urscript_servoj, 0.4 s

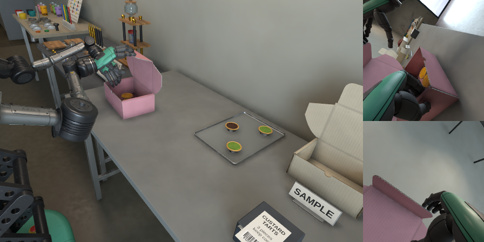R joints 74 1 -84 87 -34 -84 87, 604 138 237, 88 0 -48, 48 -1 88, 74, tips 15 2 124, 21 90 125, 4 91 125, -12 91 122, -28 93 108. L joints 45 37 -8 71 83 -89 -91, 588 306 74, 31 -16 -94, -4 98 -18, 5, tips 15 -36 124, 22 -55 125, 4 -57 125, -13 -60 121, -27 -56 109. Torso joints 215. Base. Camera 241 -810 594, 48 69 -54, 84 -54 5
servoj([1.2837, 0.0216, -1.4579, 1.5264, -0.5944, -1.4642, 1.5237]) # right
rq_move(60) # right
set_thumb([0.015, 0.002, 0.124]) # right
set_index([0.021, 0.090, 0.125]) # right
set_middle([0.004, 0.091, 0.125]) # right
set_ring([-0.012, 0.091, 0.122]) # right
set_little([-0.028, 0.093, 0.108]) # right
servoj([0.7834, 0.6400, -0.1332, 1.2384, 1.4564, -1.5497, -1.5900]) # left
rq_move(242) # left
set_thumb([0.015, -0.036, 0.124]) # left
set_index([0.022, -0.055, 0.125]) # left
set_middle([0.004, -0.057, 0.125]) # left
set_ring([-0.013, -0.060, 0.121]) # left
set_little([-0.027, -0.056, 0.109]) # left
set_torso([0.215])
set_base([0.000, 0.000, 0.0000])

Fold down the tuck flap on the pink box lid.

servoj([1.2059, 0.1595, -1.3396, 1.7367, -0.5195, -1.5081, 1.5622]) # right
rq_move(137) # right
set_thumb([0.015, 0.021, 0.124]) # right
set_index([0.021, 0.087, 0.125]) # right
set_middle([0.004, 0.071, 0.125]) # right
set_ring([-0.012, 0.071, 0.122]) # right
set_little([-0.027, 0.073, 0.110]) # right
servoj([0.7799, 0.6492, -0.1247, 1.2680, 1.4629, -1.5604, -1.5628]) # left
rq_move(229) # left
set_thumb([0.016, -0.034, 0.124]) # left
set_index([0.022, -0.058, 0.126]) # left
set_middle([0.004, -0.060, 0.125]) # left
set_ring([-0.013, -0.063, 0.121]) # left
set_little([-0.027, -0.059, 0.109]) # left
set_base([0.000, 0.000, 0.0001])
